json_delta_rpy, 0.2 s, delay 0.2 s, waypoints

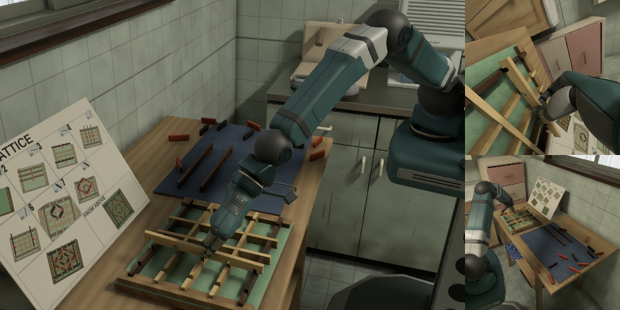R 395 648 67, 45 7 -89, -6 100 4, 0, tips 15 37 124, 16 55 125, 6 41 63. Base. Camera 24 1308 662, 39 -80 -45, -90 -45 1

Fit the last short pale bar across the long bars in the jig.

{"arm": {"position": {"x": -0.4, "y": 1.0, "z": -7.3}, "rotation": {"roll": 0.2, "pitch": -0.7, "yaw": 0.5}, "thumb": {"thumb_x": 1.2, "thumb_y": 8.7, "thumb_z": -2.7}, "index": {"index_x": 1.4, "index_y": -8.5, "index_z": -3.0}, "middle": {"middle_x": -0.2, "middle_y": 0.6, "middle_z": -0.1}}}
